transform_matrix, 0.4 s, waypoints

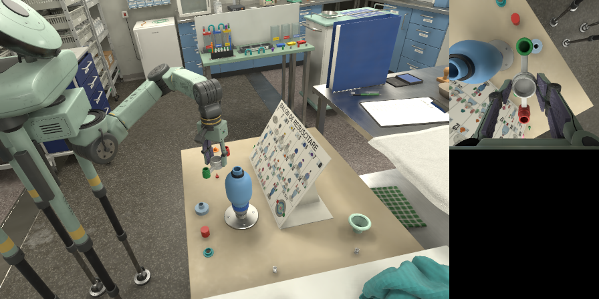R 623 -93 202, -1 1 -100, -77 64 1, 46. Base. Camera 575 -864 767, 8 82 -57, 98 -17 -10
matrix: -0.641 -0.768 -0.005 0.623 -0.768 0.641 0.007 -0.093 -0.002 0.009 -1.000 0.202; gripper: 0.046
base: 0.000 0.000 0.000

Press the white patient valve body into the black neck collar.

matrix: -0.235 -0.972 0.003 0.665 -0.972 0.235 0.001 -0.164 -0.001 -0.003 -1.000 0.268; gripper: 0.037
base: 0.001 0.000 0.000
